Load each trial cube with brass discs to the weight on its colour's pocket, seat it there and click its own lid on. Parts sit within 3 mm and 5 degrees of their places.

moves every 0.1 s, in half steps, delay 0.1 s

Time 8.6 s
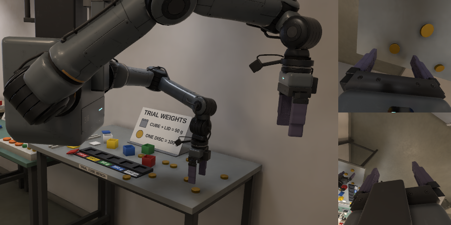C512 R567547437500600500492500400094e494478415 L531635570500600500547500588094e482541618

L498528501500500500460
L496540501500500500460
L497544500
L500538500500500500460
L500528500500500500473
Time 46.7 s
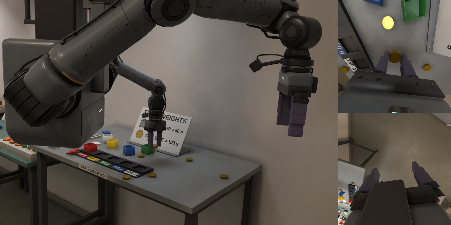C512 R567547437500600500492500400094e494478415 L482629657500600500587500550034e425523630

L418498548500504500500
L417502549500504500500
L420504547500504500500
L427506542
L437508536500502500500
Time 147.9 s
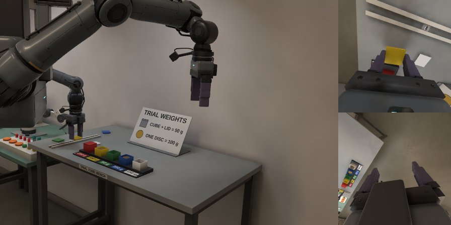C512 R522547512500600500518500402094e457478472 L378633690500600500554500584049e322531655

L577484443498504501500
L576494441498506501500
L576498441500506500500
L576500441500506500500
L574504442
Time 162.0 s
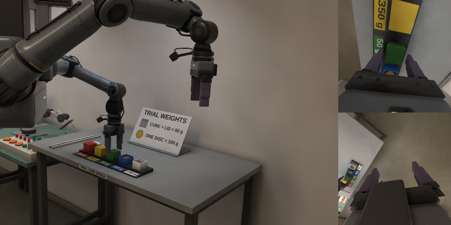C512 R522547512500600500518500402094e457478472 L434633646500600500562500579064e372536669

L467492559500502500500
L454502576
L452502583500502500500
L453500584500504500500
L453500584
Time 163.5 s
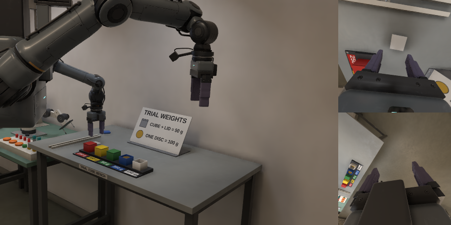C512 R522547512500600500518500402094e457478472 L400633708500600499566500575064e348532667

L489514518
L496512505
L500508500
hold
hold
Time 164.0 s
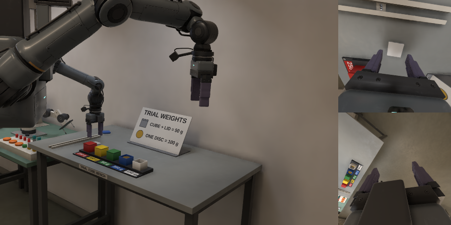C512 R522547512500600500518500402094e457478472 L398636712499600500567501574064e350532667

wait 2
L501520502
L500540503
L500546500
L500540500
L498528501
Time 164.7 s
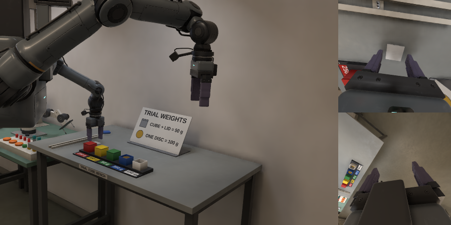C512 R522547512500600500518500402094e457478472 L398643712499600500567501574064e354534668

L500518500
hold
hold
L500500500500500500460
L500500500500500500460
L500500500500500500460
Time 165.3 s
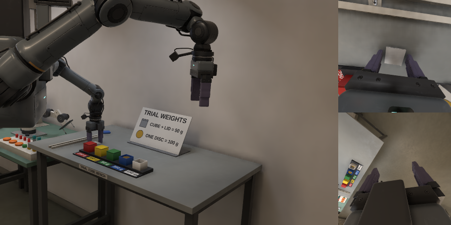C512 R522547512500600500518500402094e457478472 L398648712499600500567500574064e356535668

hold
L500500500500500500460
L500500500500500500490
L500500500500500500490
L500500500500500500490
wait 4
L500480500
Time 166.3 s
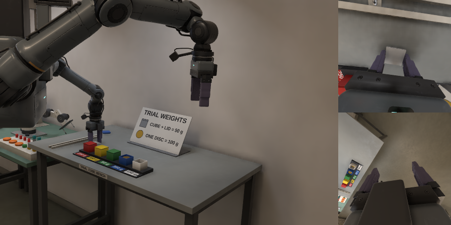C512 R522547512500600500518500402094e457478472 L398648712500600500567500574049e356535668

L502458496
L512440486
L524434472500498500500
L537440453e478498494
L550454436
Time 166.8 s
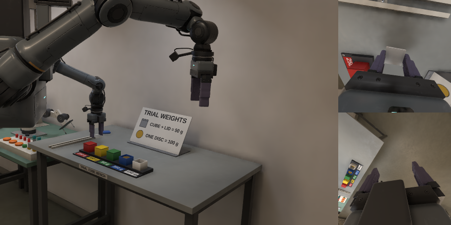C512 R522547512500600500518500402094e457478472 L401634707500600501566500575049e350532667

L558472424
L563484421499498498500
L565494420
L562500419498498501500
L562500419
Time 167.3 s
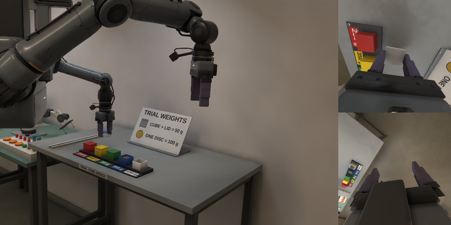C512 R522547512500600500518500402094e457478472 L418628686500600500565500576049e351532668

L563500421500498500500
L563500421
L562500419
L562500419497498500500e564500505
L562500419
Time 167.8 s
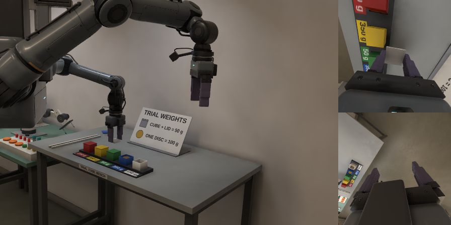C512 R522547512500600500518500402094e457478472 L435628664500600500564500577049e365534669

L565498422
L561502420500500500500
L562500419500498500500
L563500421e583500484
L563502421e585504477
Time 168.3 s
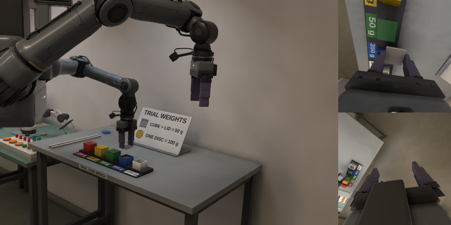C512 R522547512500600500518500402094e457478472 L452628641500600500563500578049e386536667

L562502422500498500500e586504471
L555508427e579498469
L548510440e567496470
L537512455e551498475
L525514469
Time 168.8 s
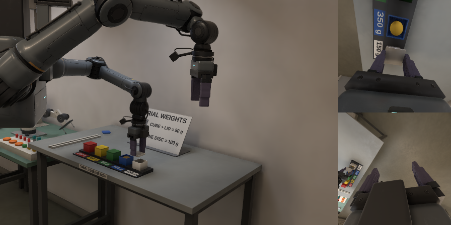C512 R522547512500600500518500402094e457478472 L467630622500600500562500578049e408536659

L513514483
L505512494
L500508500
hold
hold
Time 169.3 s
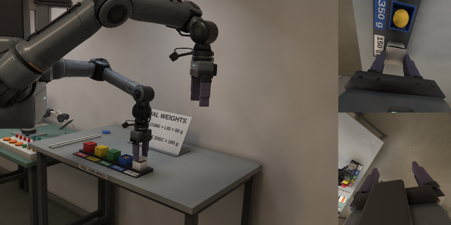C512 R522547512500600500518500402094e457478472 L469633619500600500562500578049e413537657

L500500500500498500500
hold
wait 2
L500504500
L500508500
L500510500
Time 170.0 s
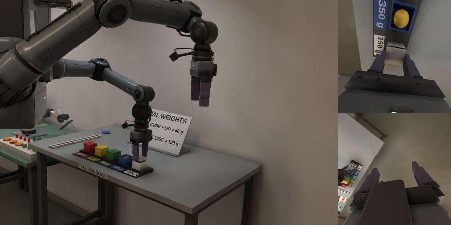C512 R522547512500600500518500402094e457478472 L469633619500600500561500579049e413537657

L500510500
L500510500
L500510500
L500510500
L499514498
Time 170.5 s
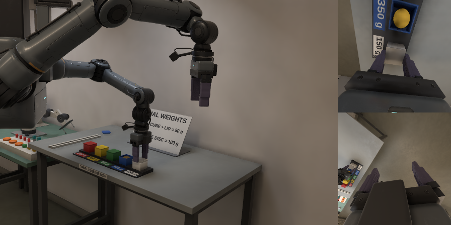C512 R522547512500600500518500402094e457478472 L469636619500600500561500579049e413538656

hold
hold
L499506498
L499502498500500500515
L499500498
hold
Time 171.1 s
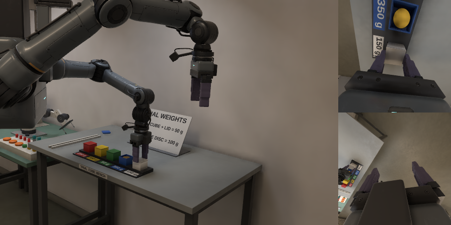C512 R522547512500600500518500402094e457478472 L469636619500600500561500579049e414539656

L500500500
hold
hold
hold
L500484500
L500472500
